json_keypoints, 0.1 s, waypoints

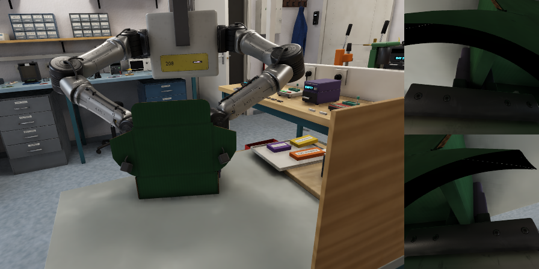R 531 -133 24, 0 0 -100, 3 -100 0, 9. L 524 98 32, 0 0 -100, 3 -100 0, 9. Camera 1248 66 429, -94 -1 -34, 1 100 -5
{"right": {"points": [530.7, -132.8, 144.4, 530.7, -118.2, 24.4, 531.7, -147.1, 24.4]}, "left": {"points": [523.5, 97.8, 152.1, 524.3, 83.1, 32.1, 523.3, 112.0, 32.1]}}

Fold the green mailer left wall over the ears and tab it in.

{"right": {"points": [529.0, -130.9, 139.2, 528.7, -121.3, 19.1, 529.5, -141.3, 19.2]}, "left": {"points": [522.3, 99.0, 150.0, 523.3, 88.2, 30.1, 522.6, 108.2, 30.0]}}
